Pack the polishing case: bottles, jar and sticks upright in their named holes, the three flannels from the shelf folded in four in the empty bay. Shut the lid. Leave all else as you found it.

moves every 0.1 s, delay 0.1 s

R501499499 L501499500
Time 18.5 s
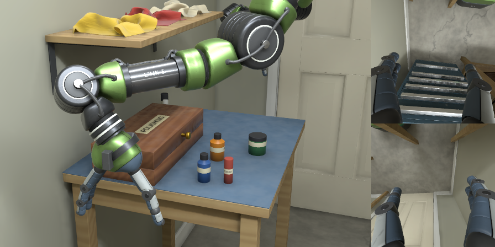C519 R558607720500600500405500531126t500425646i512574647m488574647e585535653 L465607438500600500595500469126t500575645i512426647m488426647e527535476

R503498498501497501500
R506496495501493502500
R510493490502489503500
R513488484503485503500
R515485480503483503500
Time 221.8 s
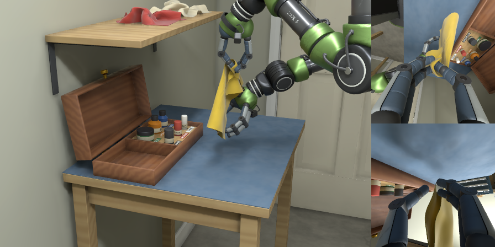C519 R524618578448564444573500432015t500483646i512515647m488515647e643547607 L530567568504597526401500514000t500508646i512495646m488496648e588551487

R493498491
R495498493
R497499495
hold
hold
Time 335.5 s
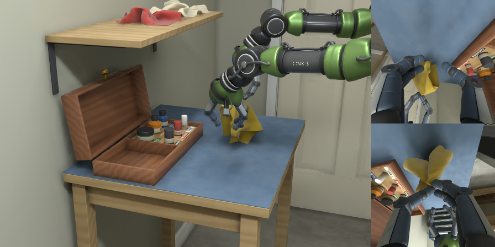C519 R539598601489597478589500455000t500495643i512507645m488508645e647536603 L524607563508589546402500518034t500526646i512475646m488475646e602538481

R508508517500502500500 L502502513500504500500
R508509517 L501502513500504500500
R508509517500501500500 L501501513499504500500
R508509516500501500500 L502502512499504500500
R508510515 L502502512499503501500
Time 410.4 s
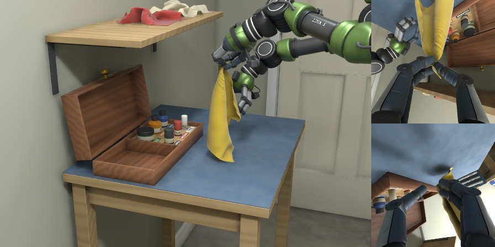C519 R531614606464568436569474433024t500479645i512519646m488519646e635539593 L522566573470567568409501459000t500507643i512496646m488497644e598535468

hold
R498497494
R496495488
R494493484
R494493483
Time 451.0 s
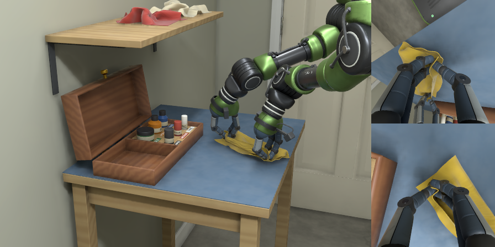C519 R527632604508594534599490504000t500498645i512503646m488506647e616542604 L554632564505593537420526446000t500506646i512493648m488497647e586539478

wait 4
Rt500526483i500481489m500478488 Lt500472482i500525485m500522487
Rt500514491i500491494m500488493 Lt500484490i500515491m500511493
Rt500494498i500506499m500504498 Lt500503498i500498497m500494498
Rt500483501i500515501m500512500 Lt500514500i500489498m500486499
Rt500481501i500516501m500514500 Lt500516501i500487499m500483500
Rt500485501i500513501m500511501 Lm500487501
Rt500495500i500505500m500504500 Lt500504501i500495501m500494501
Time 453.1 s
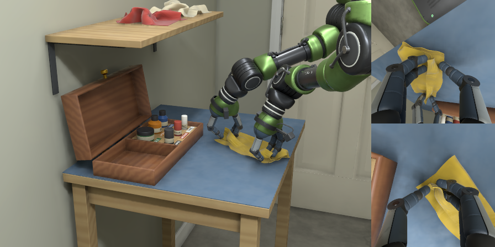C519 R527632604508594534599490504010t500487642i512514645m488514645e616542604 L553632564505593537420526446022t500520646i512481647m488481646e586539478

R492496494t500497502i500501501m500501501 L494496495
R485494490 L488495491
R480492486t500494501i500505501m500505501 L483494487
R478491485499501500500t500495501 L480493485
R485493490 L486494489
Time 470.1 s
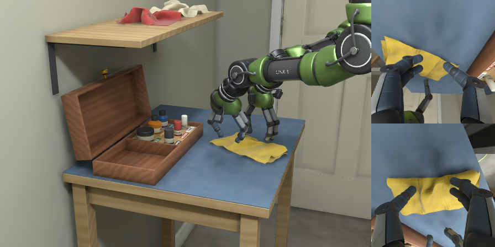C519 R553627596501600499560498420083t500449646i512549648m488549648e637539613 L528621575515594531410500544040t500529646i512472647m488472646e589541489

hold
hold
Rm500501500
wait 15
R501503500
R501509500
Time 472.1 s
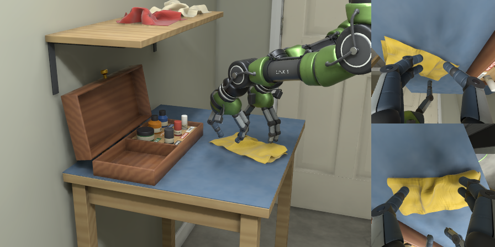C519 R553627596501600499560498420099t500441646i512558647m488558647e637539613 L528621575515594531410500544040t500529646i512472647m488472646e589541489

R501513500
R500513499
R501511500
R500508499
R501505500
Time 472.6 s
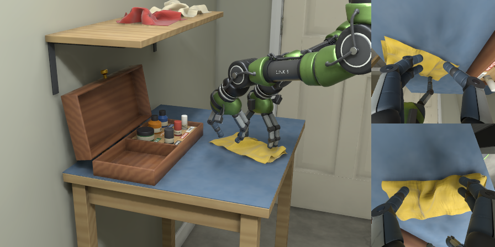C519 R553632596501600499560498420100t500441646i512559646m488558647e635539612 L528621575515594531410500544040t500529646i512472647m488472646e589541489

hold
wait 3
R501501499
R501502499
R500502500
R500502500
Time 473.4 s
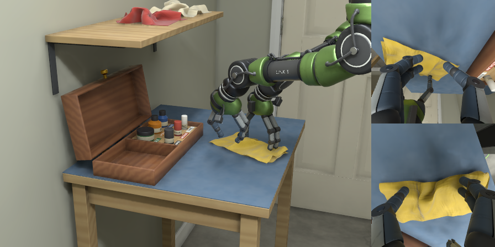C519 R553633596501600499560498420100t500441646i512558646m488558647e635539612 L528621575515594531410500544040t500529646i512472647m488472646e589541489

R500503500
hold
hold
Rt500499499
R501501500
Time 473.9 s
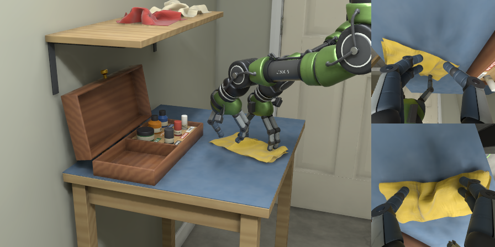C519 R553634596501600499560499420100t500441645i512558646m488558647e634539612 L528621575515594531410500544040t500529646i512472647m488472646e589541489

Ri500499500
Rt500499500
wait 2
Rt500507501i500493501m500494500
R500501500t500513500i500487500m500488500
R500502500t500513500i500488500m500488500
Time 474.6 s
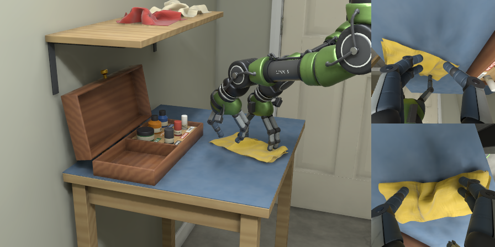C519 R553634596501600499560499420095t500443645i512555647m488556647e634539612 L528621575515594531410500544040t500529646i512472647m488472646e589541489

Rt500513500i500488500m500488500
Rt500513500i500488500m500488500
Rt500501500i500488500m500488500
R501501500i500488500m500488500
Ri500489500m500488500
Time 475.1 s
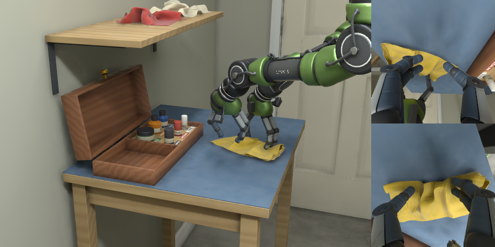C519 R553634596501600499560498420071t500453645i512541646m488542646e634539612 L528621575515594531410500544040t500529646i512472647m488472646e589541489

Rt500510500i500495500m500495500
R501502501t500523498i500488498m500488498
Rt500534493i500479495m500479496
R501502500t500532491i500477494m500476494
Rt500523493i500480495m500479495
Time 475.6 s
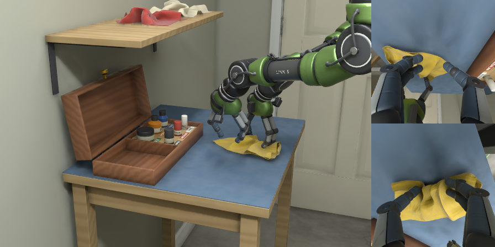C519 R553634596501600498560498420029t500478641i512523644m488526644e634539612 L528621575515594531410500544040t500529646i512472647m488472646e589541489

Rt500508499i500489499m500488498
R500501500t500499503i500495501m500496501
Rt500496504i500497502m500499502
Rt500496503i500499501m500500502
Rt500496503i500501502m500501502
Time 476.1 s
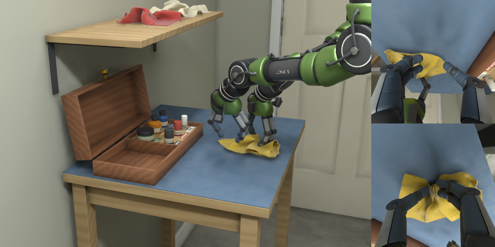C519 R553634596501600498560498420013t500485642i512515644m488515644e634539612 L528621575515594531410500544040t500529646i512472647m488472646e589541489

Rt500497502m500502502
hold
R501502500499500500500t500498501
hold
Rt500497501
R501502500i500502501
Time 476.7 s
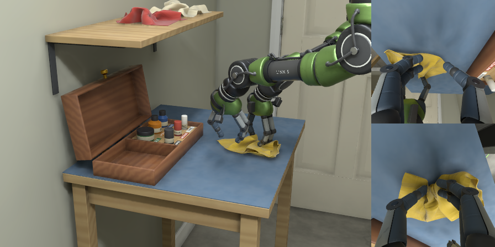C519 R553634596501600498560497420016t500482644i512515645m488516645e635539612 L528621575515594531410500544040t500529646i512472647m488472646e589541489

Rm500502501
hold
hold
R501502500500500499500
hold
R501502500499500499500
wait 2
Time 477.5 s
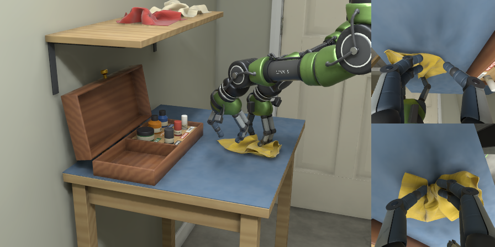C519 R553634596502600497560496420017t500482644i512515645m488517646e634539611 L528621575515594531410500544040t500529646i512472647m488472646e589541489

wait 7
Rt500493502i500506502m500506502
R501502500500501500500t500477504i500523504m500523504
Rt500459503i500539503m500540502
Rt500459501i500543499m500541500
Rt500457497i500538495m500537495
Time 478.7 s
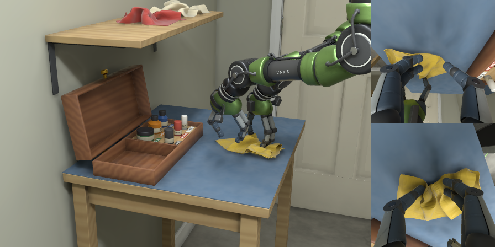C519 R553633595502600497560497420061t500464648i512542650m488543650e635539611 L528621575515594531410500544040t500529646i512472647m488472646e589541489

Rt500462493i500519496m500517497
Rt500471492i500506498m500506498
Rt500483493i500499500m500499500
R500501500500500500500t500498500i500498501
Rt500514505i500495501m500496501
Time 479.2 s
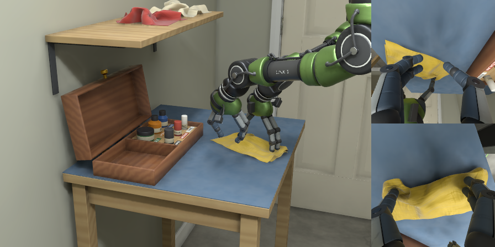C519 R553634596502600497560496420126t500419640i512567646m488566646e634540611 L528621575515594531410500544040t500529646i512472647m488472646e589541489

Rt500521507i500492502m500493502
R501500499t500522506i500490502m500491502
hold
Rt500510502i500497500m500497500
Rt500506501
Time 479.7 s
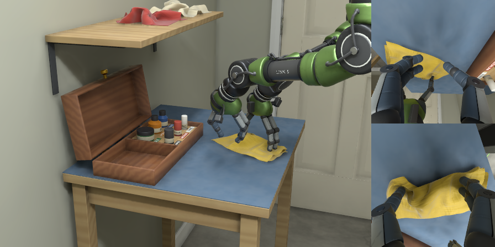C519 R552634596501600498560498420105t500436646i512558648m488559648e634539611 L528621575515594531410500544040t500529646i512472647m488472646e589541489

Rt500504500i500501499m500501499
R502502499t500503500
R502501499
hold
R502501499500500500500
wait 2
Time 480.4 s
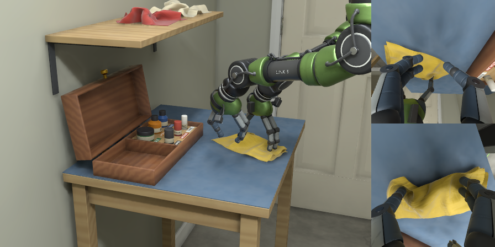C519 R553634596501600498560498420106t500436645i512559647m488559647e634539612 L528621575515594531410500544040t500529646i512472647m488472646e589541489

Rt500502501
hold
hold
R502502500t500502500
R501502500500500500500
R501501500
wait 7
R502495500
R502490500
R502490500
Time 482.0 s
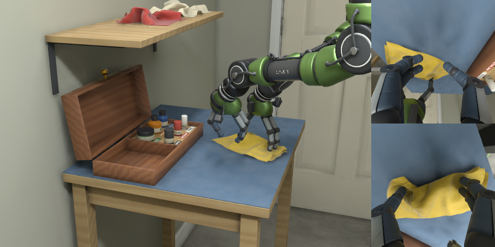C519 R553633596501600498560498420105t500437645i512559647m488560647e635539612 L528621575515594531410500544040t500529646i512472647m488472646e589541489

R501494499
Rt500496500i500506500m500506500
hold
Ri500505500
hold
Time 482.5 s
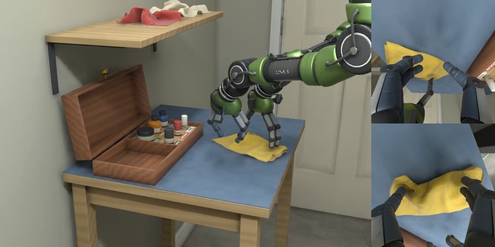C519 R553631596501600498560498420114t500434645i512565647m488565647e635539612 L528621575515594531410500544040t500529646i512472647m488472646e589541489

R500496500501498499500t500509500i500492499m500492499 L501499498500499500500t500497500i500502500m500501500
R500491500502495497500t500513500i500489499m500489499 L500498496500496500500t500493498i500506499m500505499
R500483499504491494500t500512500i500489500m500489500 L500496493501493500500t500497499i500503499m500502500
R500477499506488492500t500512500i500488500m500488500 L500495491501490500500t500493498i500506498m500506499
R501476498507485491500t500512500i500487500m500487500 L500494489501488500500t500502501i500499501m500500501
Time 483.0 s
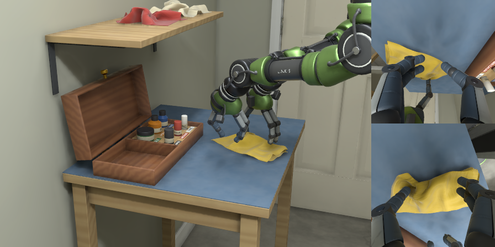C519 R553626596507600503566498425087t500448645i512552647m488552647e635539612 L527620573513594532407500538031t500524644i512476646m488476646e591541487

R502480497507483492500t500512500i500488500m500488500 L500494488501487500500i500498501
R504486495507482493500t500512500i500488500m500488500 L500493488501487500500
R506492494507482494500t500512500i500488500m500488500 L500494488501487500500m500499500
R507496493507481495500t500512500i500488500m500488500 L500493488501487500500
R507498493506481495500t500504500i500497500m500497500 L501494488501486500500
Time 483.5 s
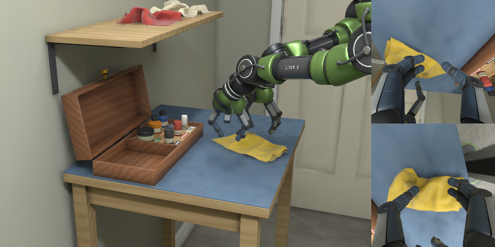C519 R555621594514598517584497445050t500467646i512533647m488533647e634539614 L527617568507593536402500519034t500526645i512475647m488475647e594539482

R507498493506481495500t500508498i500494499m500494499 L501494488501486500500
R507498493506482495500t500503500i500497500m500497500 L501495488501487500500
R507498493506482495500t500504500i500495500m500495500 L502496488502487500500
R508498494506481495500t500503500i500498500 L504497487503488501500
R508498494506481495500t500514496i500490498m500489498 L506499485504488501500
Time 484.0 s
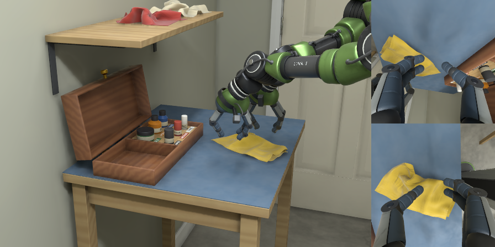C519 R557620592515594530595494470037t500473645i512528646m488527646e633539617 L528615563499592539400499499034t500526645i512475647m488475647e597538478

R508498494507481495500t500503500i500498500m500498500 L507499485505488501500
R508499493506481496500t500496502i500500501 L508500485505488501500
R508500493505481497500t500493502m500504501 L508501485505488502500
R508502494504481498500 L508501485505488502500
R507503494503480499500i500501500 L508501485506488502500
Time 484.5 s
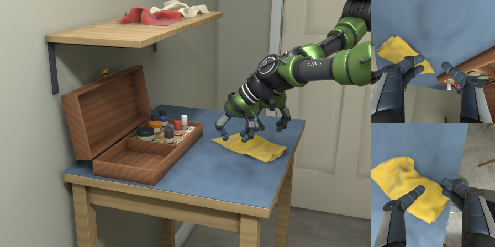C519 R561619589509590542600490498035t500474645i512525647m488526646e633539620 L530615557489589544402498481034t500526645i512475647m488475647e601535470

R507504495502480500500 L508501486506488502500
R508505495502480500500 L508501485506488502500
R508505495501480500500 L509501486505488502500
R508505494501480500500 L509501485505488501500
R508505495501480500500 L508501486505488501500
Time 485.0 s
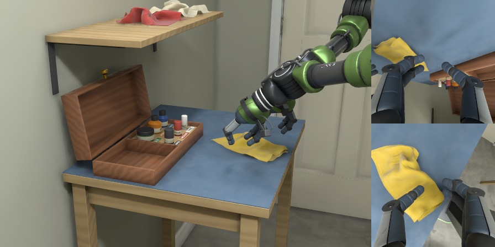C519 R564621587496589546596490528036t500473645i512526647m488526646e634537627 L534616550479585549407498463034t500526645i512475647m488475647e601532463

R507505495501480500500 L508501485506488502500
R507505495501480501500 L508501486505489502500
R507505495501481501500 L508501487505489502500
R506504496501484500500 L506501489504491501500
R505504497501487500500 L505500491504493501500
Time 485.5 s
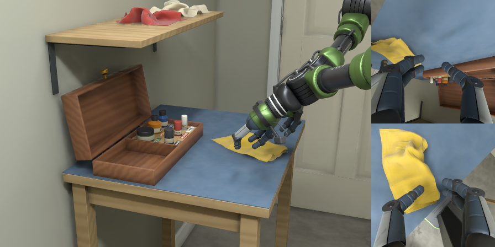C519 R566624585482588545584490553036t500473645i512526647m488526646e635535633 L537616545468580551414499448034t500526645i512475647m488475647e597530456

R503502498500491500500 L503500494502495501500
R502501499 L502500496
hold
hold
hold
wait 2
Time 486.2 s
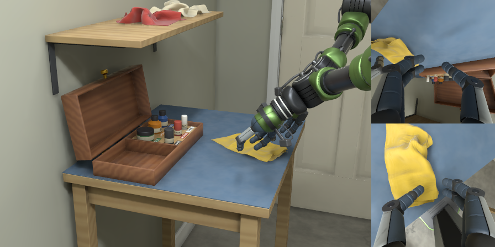C519 R567624584479588543579490560036t500473645i512526647m488526646e635534634 L537616543465579551417499444034t500526645i512475647m488475647e595529454

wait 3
R501503501502500499500t500503500i500497500m500497500
R502507501503499497500t500505499i500496499m500496499
R503511501505498495500t500502500i500497500m500497500
R503513501506498494500t500506499i500495499m500496499
R502514501505499495500t500499500i500501500m500501500
R501513501t500498501i500501501m500501501
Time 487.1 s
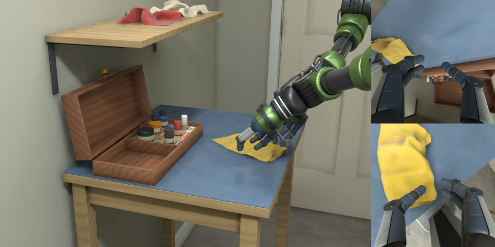C519 R568628585483586548577482560026t500479645i512521646m488522646e633536631 L537616543465579551417499444034t500526645i512475647m488475647e595529454

R501511500t500497501i500502501m500501501
R501509500
hold
hold
hold
